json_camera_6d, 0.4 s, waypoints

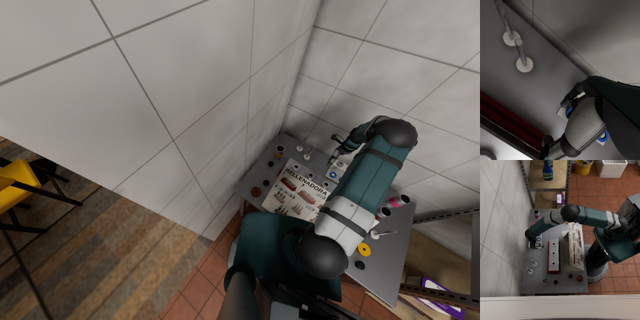R 510 21 920, -41 80 43, 52 -18 84, 37, tips 16 11 116, 16 81 115, 6 44 74. Base. Camera 931, 0 -51 -86
{"arm": {"position": [0.510, 0.021, 0.920], "rotation": [-0.750, -0.569, 0.338, 0.517, -0.184, 0.836], "gripper": 0.037, "thumb": [0.016, 0.011, 0.116], "index": [0.016, 0.081, 0.115], "middle": [0.006, 0.044, 0.074]}, "base": [0.000, 0.000, 0.000]}

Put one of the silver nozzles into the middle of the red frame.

{"arm": {"position": [0.608, 0.018, 0.912], "rotation": [-0.693, -0.628, 0.354, 0.692, -0.441, 0.572], "gripper": 0.030, "thumb": [0.015, 0.015, 0.110], "index": [0.015, 0.078, 0.110], "middle": [0.006, 0.043, 0.074]}, "base": [0.000, 0.000, 0.000]}
